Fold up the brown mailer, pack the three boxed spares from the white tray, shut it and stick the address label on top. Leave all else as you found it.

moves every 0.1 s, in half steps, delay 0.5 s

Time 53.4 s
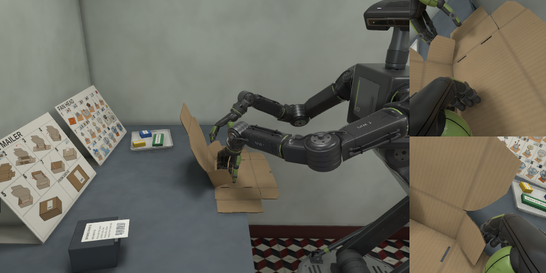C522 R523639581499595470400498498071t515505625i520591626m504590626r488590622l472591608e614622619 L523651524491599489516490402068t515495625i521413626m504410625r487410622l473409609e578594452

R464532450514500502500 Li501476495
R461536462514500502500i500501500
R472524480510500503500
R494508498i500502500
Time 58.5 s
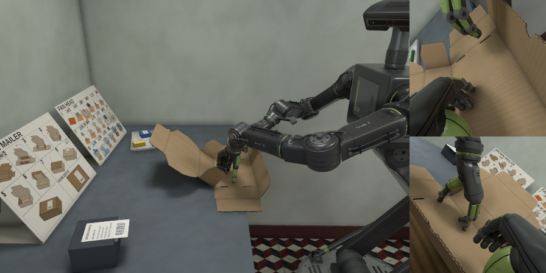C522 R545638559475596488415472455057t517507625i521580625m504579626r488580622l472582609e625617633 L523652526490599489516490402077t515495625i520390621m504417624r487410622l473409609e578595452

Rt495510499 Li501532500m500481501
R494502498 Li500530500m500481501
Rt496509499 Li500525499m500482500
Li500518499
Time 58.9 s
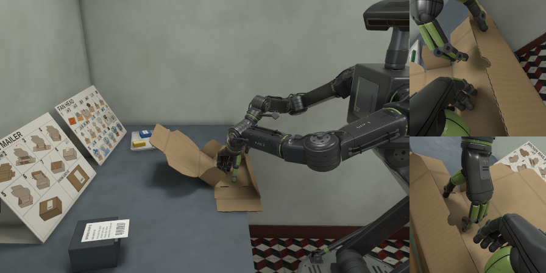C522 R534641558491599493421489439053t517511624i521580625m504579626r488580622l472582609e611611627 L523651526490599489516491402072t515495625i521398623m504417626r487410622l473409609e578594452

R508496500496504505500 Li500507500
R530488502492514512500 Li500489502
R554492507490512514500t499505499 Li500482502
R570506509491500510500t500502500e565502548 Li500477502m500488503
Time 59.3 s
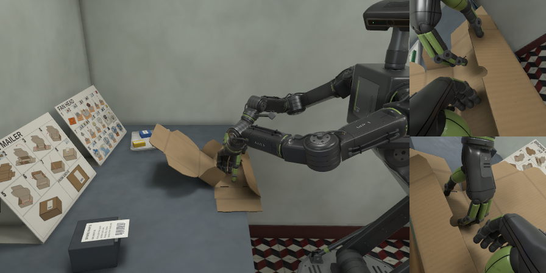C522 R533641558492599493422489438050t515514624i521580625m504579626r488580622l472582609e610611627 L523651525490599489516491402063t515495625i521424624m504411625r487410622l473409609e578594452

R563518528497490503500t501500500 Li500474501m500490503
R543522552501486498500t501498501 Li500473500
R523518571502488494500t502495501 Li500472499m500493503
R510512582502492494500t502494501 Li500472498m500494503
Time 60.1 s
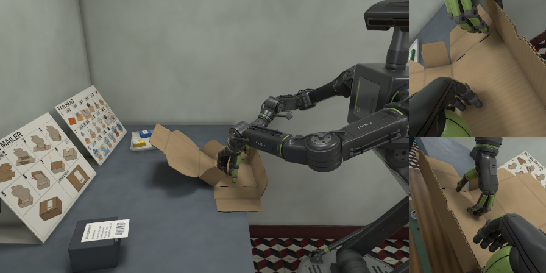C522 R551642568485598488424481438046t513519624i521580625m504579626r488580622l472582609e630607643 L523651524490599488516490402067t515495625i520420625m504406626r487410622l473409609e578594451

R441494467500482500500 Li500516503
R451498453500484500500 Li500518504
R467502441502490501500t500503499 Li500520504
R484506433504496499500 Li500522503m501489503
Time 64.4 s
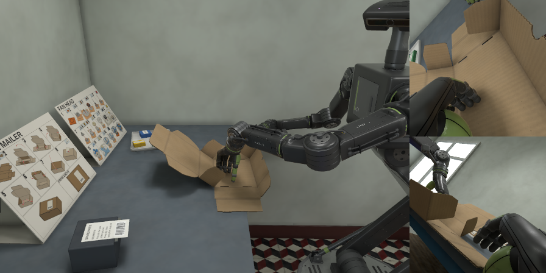C522 R550652608441559445457419460050t516515625i521580625m504579626r488580622l472582609e656630631 L523651526490599490517491402069t515495625i521412625m504411625r487410622l473409609e578594452

R487424482520488481500e474428563 Li503506501
R484428475520486481500t499500500e464426554
R486438469522484481500
R489448464522482481500
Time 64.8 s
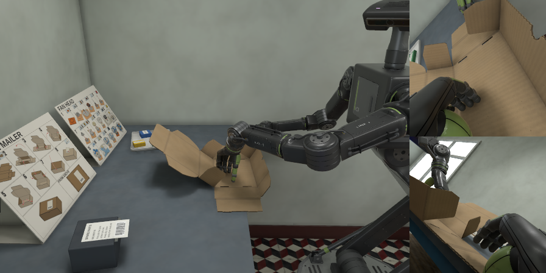C522 R541652600442560445456420459050t516515625i521580625m504579626r488580622l472582609e649629631 L523651526490599490517491402069t515495625i521412625m504411625r487410622l473409609e578594452

R493458460522480481500
R494464461523480484500 Li502505501
R496468457525482484500t499501499
R497472451525482484500
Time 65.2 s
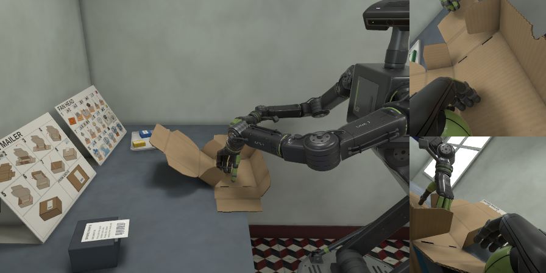C522 R539637596457575450451434443051t515514625i521580625m504579626r488580622l472582609e641613643 L523651526490599490517491402069t515495625i521412625m504411625r487410622l473409609e578594452

R496474449525482486500t500502499
R496476447525482486500
R498480441527482487500t501503500
R498484433529486487500 Li502504501
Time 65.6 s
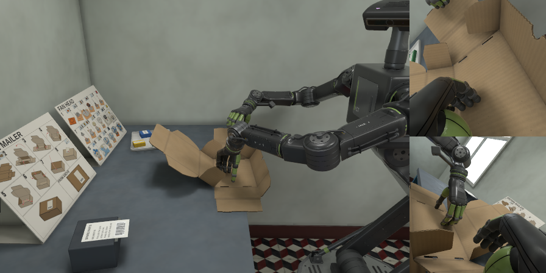C522 R538628588474588460453452426051t515513625i521580625m504579626r488580622l472582609e630604644 L523651526490599490517491402069t515495625i521412625m504411625r487410622l473409609e578594452

R496490426529492487500t502503501
R494496426528498489500e438474455
R495500453519500493500
R499500489504500499500 Li502504501
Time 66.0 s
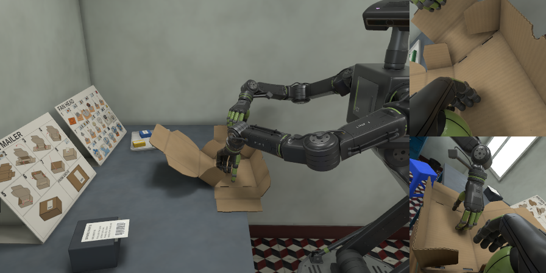C522 R539623578489596475460473412051t514513624i521580625m504579626r488580622l472582609e616599639 L523651526490599490516491402069t515495625i521412625m504411625r487410622l473409609e578594452

R503500534486500506500t501502500
R503500569472500511500
R503494592472506511500
R501484600476510510500
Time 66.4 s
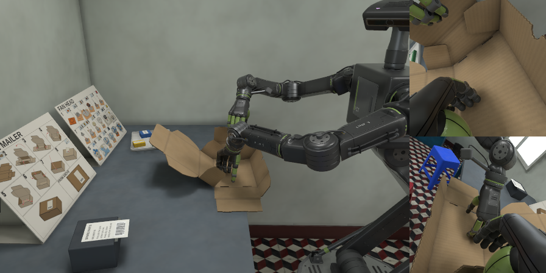C522 R538622563498600496464496407050t515514625i521580625m504579626r488580622l472582609e603594630 L523651526491599490516491402069t515495625i521411625m504411625r487410622l473409609e578594452

R497476599481512507500
R497474591486514504500t500500499
R497482553t500499500
R498494516
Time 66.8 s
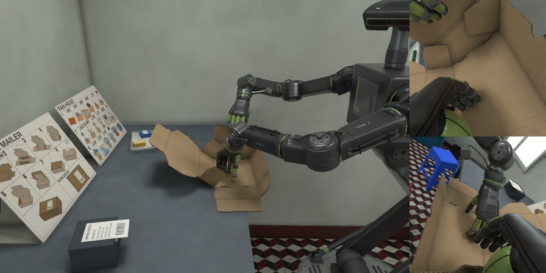C522 R539622573493599484463483409049t515515625i521580625m504579626r488580622l472582609e614597638 L523651526491599490516491402069t515495625i521411625m504411625r487410622l473409609e578594452

R497500497500500500500 Li502504501
hold
hold
R507508469507512491500t500494500i500505500m500506500r500506500l500505500
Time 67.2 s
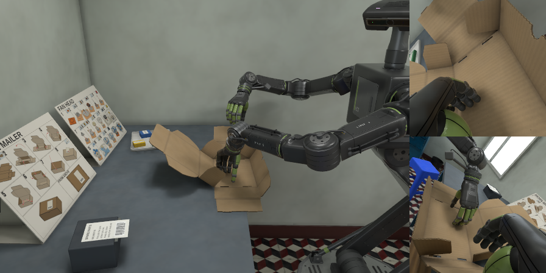C522 R539616594486595472456469416049t516515624i521580625m504579626r488580622l472582609e623596645 L523651526490599490517491402069t515495625i521411625m504411625r487410622l473409609e578594452

R513516439511526484500t500485500i500515500m500515500r500515500l500514497e504488507 Li502504501
R517516426513530483500
R516516428513530485500 Li502503501
R516518428511530482500
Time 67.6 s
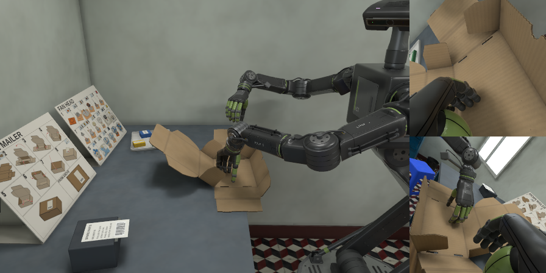C522 R538616593486595472456469416050t515514625i521580625m504579626r488580622l472582609e623596645 L523651526491599490516491402069t515495625i521411625m504411625r487410622l473409609e578594452

R518524428512530480500
R523536427512526479500
R528554431511522474500
R531566436510516472500
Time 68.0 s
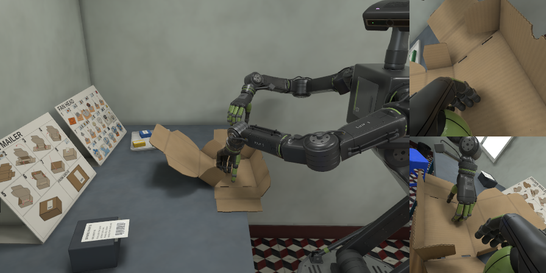C522 R542619582492598482439481423077t515501625i521593626m504593626r488594622l472595607e622594645 L523651526491599490516491402069t515495625i521411625m504411625r487410622l473409609e578594452

R528572446510512474500
R511568468507508483500
R489556487 Li502503502
R471538498
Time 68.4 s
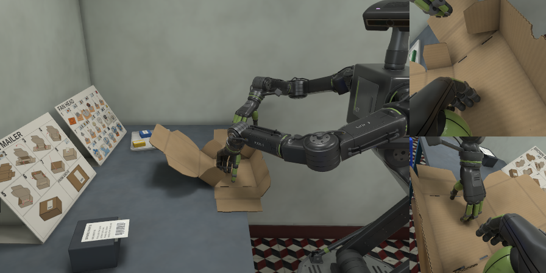C522 R547627567504600492423498437080t515499625i521594625m504594626r488595622l472596606e613597638 L523651526491599490516491402069t515495625i521411625m504411625r487410622l473409609e578594452

R460522501
R458518501
R460522501t498502500 Li502504500
R473530501
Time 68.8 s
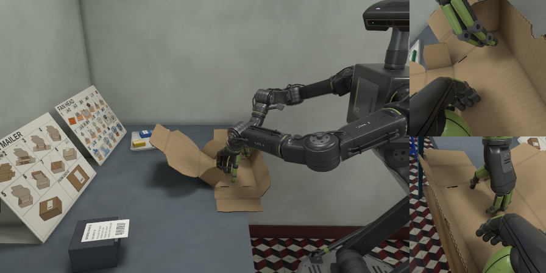C522 R552641557519598497419514444080t515499625i521594625m504594626r488595622l472596606e609603631 L523651526491599490516491402070t515495625i521410625m504411625r487410622l473409609e578594452

R485536500t498502500
R496530501m500501500
hold
R499526504t498505501m499505501
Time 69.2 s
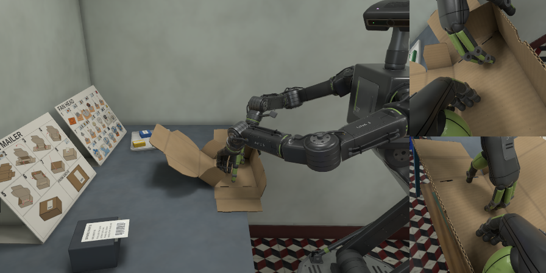C522 R544647557519598497419514443081t516498624i521594625m504594626r488595622l472596606e606604627 L523651525490599490516491402070t515495625i521410626m504411625r487410622l473409609e578594452

Rt498506501
Rm499506501 L503536488t500507500i504498501m500493500r500493500l499493497
Rt498507501 L504498487t500518498i504493501m500481499r500485499l499486493
Rt498507501m499507502 L503452488t500521495i505479496m500478497r500482497l500484492
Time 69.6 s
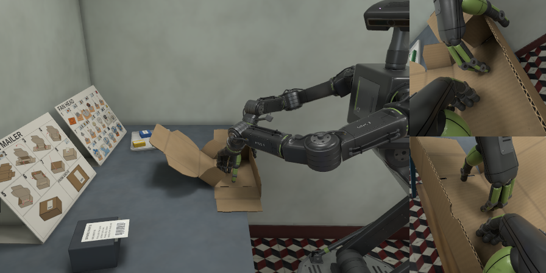C522 R542649557517598496418512443081t516496624i521594625m504591624r488595622l472596606e606605626 L523651525490599489517491402070t515495625i520409625m504411625r487410622l473409609e578595452

Rt498507501m499508502 L497414495490494499500t500515495i503479494r500484496
Rt498507501m499509502 L493404496491486502500i498487495r500491497e490440493
L488430492491476504500i497498498l499496497
Rm498510501 L482456491490468506500i497502500l499497498
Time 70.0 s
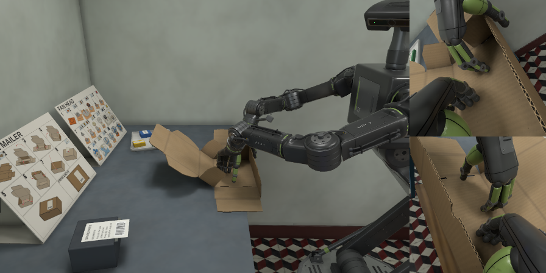C522 R542650557516599496418511444081t515497624i521594625m504591624r488595622l472596606e606605626 L524650524492599487516488402084t515503625i522405626m504403625r487403622l473405607e578594452

Rt499505501 L480476490492466506500l499497498
Rm498511501 L480482490492466506500l499496497
L480486490492464506500l500499499
Rt499504501m498512502 L480488490492464506500l500499499
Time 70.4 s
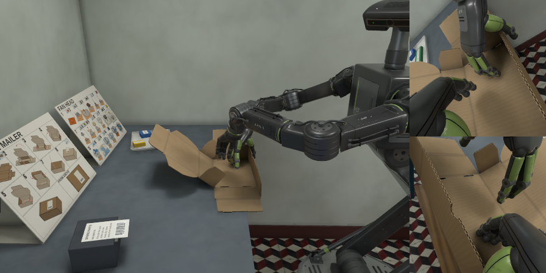C522 R541649557516599496418511443078t515500624i521594625m505592625r488595622l472596606e606605627 L522632522492597479530482406096t515518620i522388621m504388622r487387618l472393600e576583451

L480490490493466504500l500499499
L478490490492466506500
Rt499503501m498513501 L478490490492464506500
L480492488492464506500e493480525
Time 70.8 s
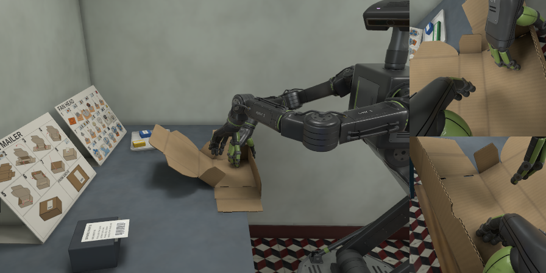C522 R541649557516599496418511443078t515501624i521594625m504592625r488595622l472596606e606605627 L519628520494596472552479417096t515518620i521388621m504388622r487387618l472391599e575578452

Rm498514501 L479492488490466506500l499498498
R501526502503500490500 L480490488492466506500
Rt500503500 L479490488492464506500
Rt500501500m499507501r500496500l500497502 L479492488490464506500l500498498
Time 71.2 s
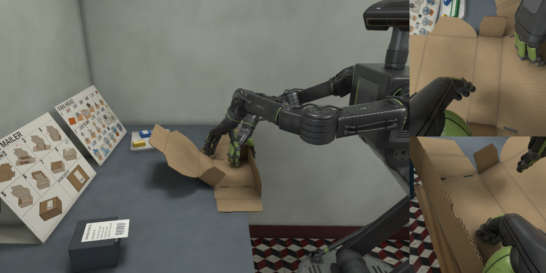C522 R541649557515599495418510443078t515500625i521594625m504592625r488595622l472596606e606605627 L515625517499594465573477435096t515518620i521388621m504388622r487387618l473393600e574575456

Rt500503500i500497500m499500500r500494500l500495502 L480492490490466506500
Rt500507501i500495501m500498500r500494500l500495502 L480494490492466506500
Rt500506501i500496501 L480498488493466504500l499498498
Rt499503500i500499500m500499501 L487502488491466502500
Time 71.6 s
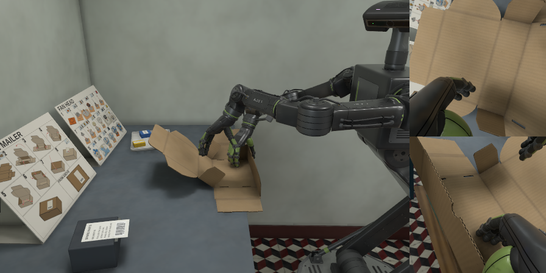C522 R541649557515599495418510443078t515501625i521594625m504593625r488595622l472596606e606606627 L511623514505591460589478459096t515518620i521388621m504388622r487387618l472394601e573572462

Rt499501500i500502499m499500501 L499524489491472493500
Rt499500500 L511544491494480486500
Rt499500501i500502500 L510534494497488489500
Rt499500500i500502500 L505512497
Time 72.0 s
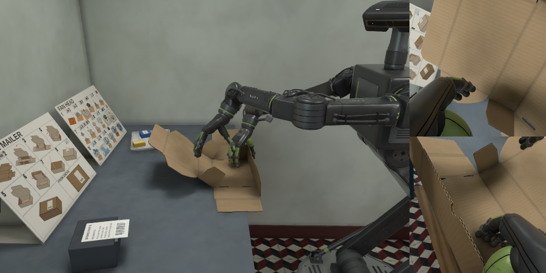C522 R541650557515599495418510443075t516501625i521590626m505592624r488589622l472591609e606606627 L507621512513589456597479486096t515518620i521388621m504388622r487387618l473395601e573571471

hold
hold
Rt499502501
Rm499501502
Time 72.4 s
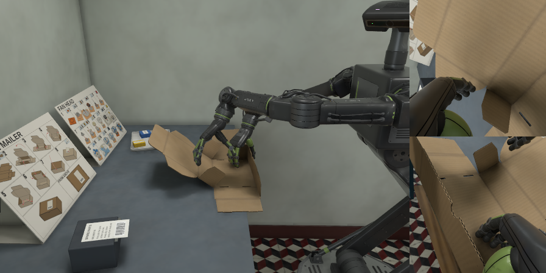C522 R541650557516599495418510443080t516497624i521592625m505592624r488588622l472590609e606606627 L509627510526586455596473503096t515518620i521388621m504388622r487387618l473395602e573574478

L498500499
hold
Rt499506501i500499500
Rt499508501i500498500
Rt499509501m499500501
Rt498506501m499500502
